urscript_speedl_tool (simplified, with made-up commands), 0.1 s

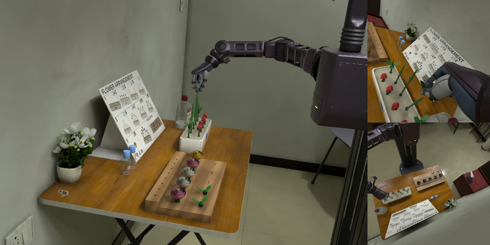R 91 388 1653, -2 99 -16, -95 -7 -29, 0, tips 14 31 105, 13 48 106, 5 37 58, -8 34 52, -18 34 47. Base. Camera 616, 2 31 95, 100 -7 0

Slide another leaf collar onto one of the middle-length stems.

speedl(in_tool([-0.016, -0.022, 0.020, 0.00, 0.00, 0.00]), a=5)
rq_move(255)
set_thumb([0.000, 0.000, 0.000])
set_index([0.000, 0.000, 0.000])
set_middle([0.000, 0.000, 0.000])
set_ring([0.000, 0.000, 0.000])
set_little([0.000, 0.000, 0.000])
set_base([0.000, 0.000, 0.00])
